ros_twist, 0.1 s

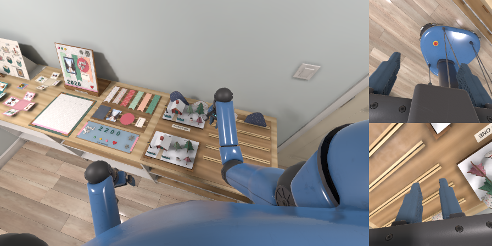R 512 -281 208, 0 1 -100, 83 56 1, 30. L 299 232 189, 0 -1 -100, 0 -100 1, 94. Base. Camera 98 -16 932, 53 -12 -84, -22 -98 0

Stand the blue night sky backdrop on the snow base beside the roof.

right_twist: {linear: {x: 0.042, y: -0.194, z: 0.046}, angular: {x: -0.01, y: 0.00, z: -0.77}}
right_gripper: {position: 0.030}
left_twist: {linear: {x: 0.000, y: 0.000, z: 0.000}, angular: {x: 0.00, y: 0.00, z: 0.00}}
left_gripper: {position: 0.094}
cmd_vel: {linear: {x: 0.000, y: 0.000}, angular: {z: 0.00}}
